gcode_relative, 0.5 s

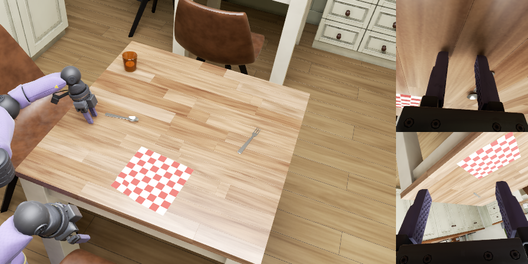R 419 65 210, 8 52 -85, -83 51 22, 68. L 152 546 17, 30 5 -95, -17 99 0, 27. Camera 792 -330 1056, -19 67 -72, 93 35 8

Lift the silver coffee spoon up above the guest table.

T2 G91 G1 X4.1 Y7.2 Z11.0
